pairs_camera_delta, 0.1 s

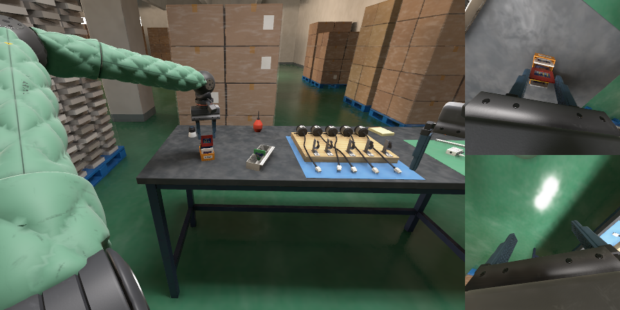R 404 37 385, 0 89 45, -68 -33 65, 110. L -107 -80 888, 0 89 46, -98 10 -19, 49. Camera 438, 0 -89 -45

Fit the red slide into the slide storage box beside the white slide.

R: position x=+0 y=+0 z=+0 rotation rx=+0.1 ry=+0.0 rz=+0.0 | L: position x=+0 y=+11 z=+6 grip=-5
